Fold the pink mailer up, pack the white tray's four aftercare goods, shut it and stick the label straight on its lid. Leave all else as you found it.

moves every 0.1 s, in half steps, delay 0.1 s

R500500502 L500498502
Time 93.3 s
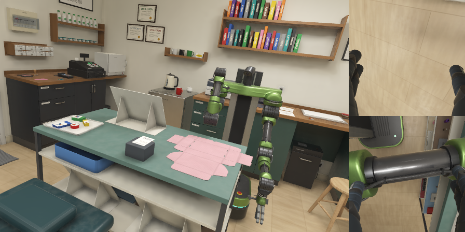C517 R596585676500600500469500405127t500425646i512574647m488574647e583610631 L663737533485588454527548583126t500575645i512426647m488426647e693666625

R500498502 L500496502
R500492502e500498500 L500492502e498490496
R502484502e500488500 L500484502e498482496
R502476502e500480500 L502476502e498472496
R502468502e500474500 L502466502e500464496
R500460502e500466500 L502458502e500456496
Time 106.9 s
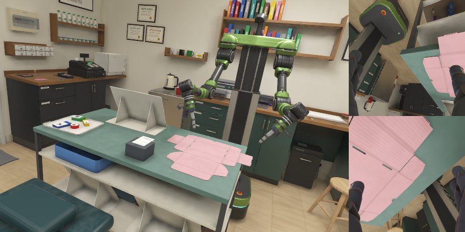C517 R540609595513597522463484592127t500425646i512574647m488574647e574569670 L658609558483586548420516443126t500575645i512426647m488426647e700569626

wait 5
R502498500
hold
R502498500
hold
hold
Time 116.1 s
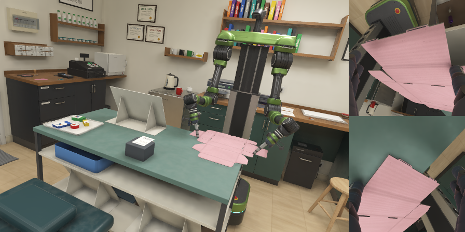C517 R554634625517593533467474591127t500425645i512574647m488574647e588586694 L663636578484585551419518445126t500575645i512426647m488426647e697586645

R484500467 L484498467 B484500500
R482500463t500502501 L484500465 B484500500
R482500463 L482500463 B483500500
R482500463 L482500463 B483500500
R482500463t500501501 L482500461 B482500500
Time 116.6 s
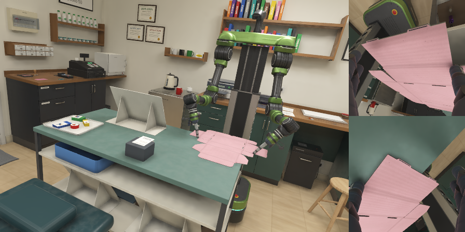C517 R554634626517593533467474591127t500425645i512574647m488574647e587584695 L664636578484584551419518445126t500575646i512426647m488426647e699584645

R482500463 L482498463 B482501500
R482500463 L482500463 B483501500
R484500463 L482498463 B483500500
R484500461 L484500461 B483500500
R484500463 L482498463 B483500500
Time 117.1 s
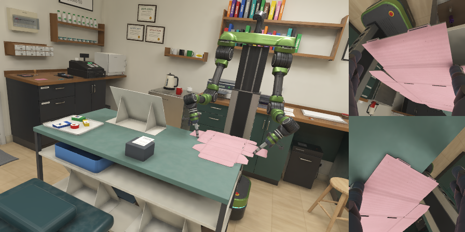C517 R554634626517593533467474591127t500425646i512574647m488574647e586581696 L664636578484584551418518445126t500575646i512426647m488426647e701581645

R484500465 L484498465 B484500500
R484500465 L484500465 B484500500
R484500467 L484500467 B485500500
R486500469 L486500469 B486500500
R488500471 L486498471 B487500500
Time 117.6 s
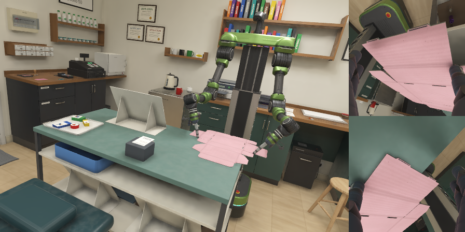C517 R554634626517593533467474591127t500425646i512574647m488574647e585576696 L664636578484584551419518445126t500575646i512426647m488426647e703576644

R487500473t500501500 L487498473 B488500500
R489500475 L487498475 B489500500
R489502479 L489500477t500501500 B490500500
R491500481 L491500481t500501500 B491500500
R493500486 L493500484 B493500500
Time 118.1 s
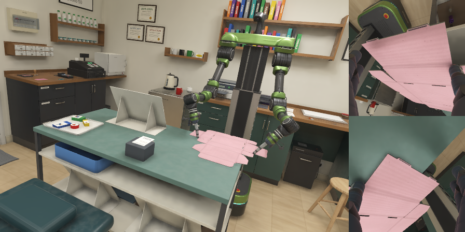C517 R554634626517593533467474591127t500426646i512574647m488574647e585573696 L664636578484584551418518445126t500575646i512426647m488426647e703573644

R493500488t500499500 L493500488 B494500500
R495500490 L495498490 B495500500
R496500492 L496498494
B499500500
L498500498t500501499
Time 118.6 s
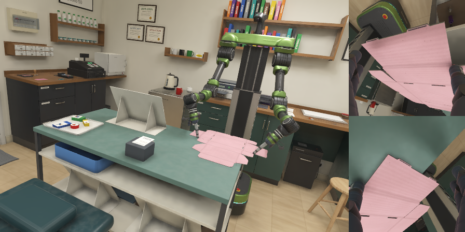C517 R554634625517593533467474591127t500425646i512574647m488574647e585571696 L664636578484585551419518445126t500575646i512426647m488426647e704571643

hold
hold
hold
R495480510496496502500t500504499i500496500m500496500 L502490502504498504500
R493466514494492504500t500512500i500488500m500488500 L502484502506494506500
R506460498490486505500i500489500m500489500 L502480502510492509500
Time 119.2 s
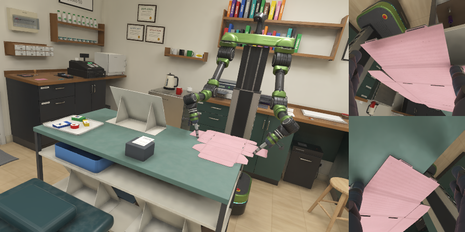C517 R554634625516593533466474591127t500426646i512573647m488573647e585571696 L663636577484584551419518445126t500575645i512426647m488426647e703571643

R525470479486482507500t500511499i500490499m500490499 L500480500509490511500
R548482467484476507500t500511499i500489499m500489499 L500486498509490511500
R564490469481472509500t500511500i500489500m500489500 L500490494509490511500
R573496480481468509500t500512500i500488500m500488500 L501494490509490511500
R581500488481468509500t500513500i500487500m500487500 L499496488510490509500
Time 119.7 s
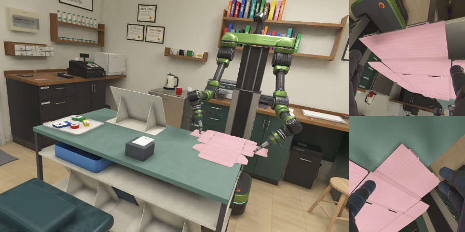C517 R558628621508596525456481588092t500445645i512554646m488554646e589574698 L663633577475579555421516441126t500576645i512426647m488426647e705570641

R582502497482468507500t500512500i500488500m500488500 L499498488510488509500
R584504501482468507500t500504500i500497500m500497500 L499498490508488508500
R584504505482468507500t500513498i500490499m500490499 L499500490508488508500
R586506505482468507500t500503500i500498500m500498500 L499502490508488508500
R586506507482468507500t500512498i500490499m500490499 L497502488508488508500
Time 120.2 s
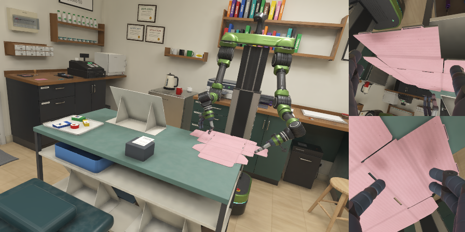C517 R575629619497599513437488577063t500460645i512540646m488540646e599579706 L663633574466574558425515436126t500576645i512426647m488426647e706567637

R586508509479466509500t500497501i500501501m500501501 L497504488510488509500
R586508511479466509500 L497502488508486508500
R586508511481466509500 L497502490508486506500
R586508511482468507500 L496502492508486506500
R581508512484470507500 L496502492508488506500
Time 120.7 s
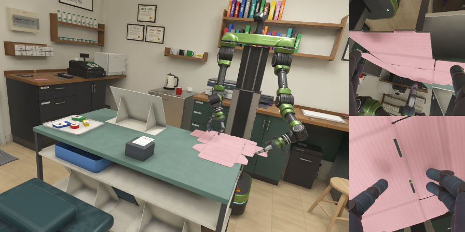C517 R592631620490599498421493562058t500462646i512537647m488537647e607584716 L662633571456568559430515430126t500576645i512426647m488426647e707563632

R577510512484472505500 L496502492508488506500
R569512512486474505500 L496502492508486506500
R550526507490480503500 L494502492508486506500
R530542504 L494502494508486506500
R514548499 L494500494506486506500
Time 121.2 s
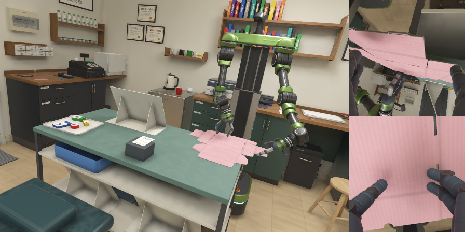C517 R607633622487598485411495546059t500462646i512537647m488537647e611586724 L661634569448562558436517425126t500576645i512426647m488426647e708558627

R508544496498500500500 L492500498506486506500
R506528498 L478500507506492504500
R504516500 L459498518506498502500
R502506500t500498500 L434496530506506500500
R502500500 L416496539506510498500
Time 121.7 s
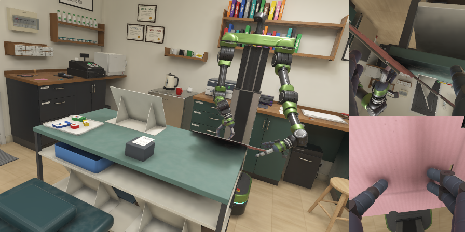C517 R610641621487598484411495544058t500463645i512537647m488537647e612586724 L657635568441557557441518421126t500576645i512426647m488426647e707555624

R502500500 L399498547506512498500
R502496500t500497500 L397498546504512496500
R500478498492500506500 L424498536
R498458496483500511500 L459496522
R495444488475502519500 L487496511500502500500
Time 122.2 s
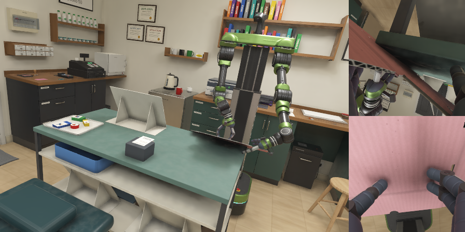C517 R610640620486598483410495544060t500461645i512537647m488537647e612586724 L639635576447556564436522427126t500576645i512426647m488426647e697554626

R491440479469504522500t500500501
R488450469465504526500t500501500 Lt500499501
R482466461462504528500
R480490459462504528500
R482512463464506528500
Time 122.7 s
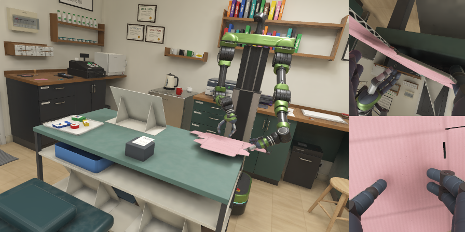C517 R608630615471589463412491547060t500461645i512537647m488537647e613587730 L638635577447556564435522427126t500575646i512426647m488426647e696554626

R489534475469506524500 L500496504
R495550488473504521500
R498556496481504515500
R500554500487502511500 Lt500500499
R500540502494502506500
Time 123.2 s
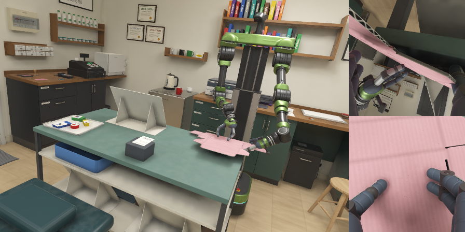C517 R605636609456573448416488553059t500462645i512537647m488537647e614588734 L637635577447556564435522427126t500575646i512426647m488426647e696554626

L500496502500500500500
Rt500496502
Rt500495502
Rt500494503
Rt500493502 Lt500499501
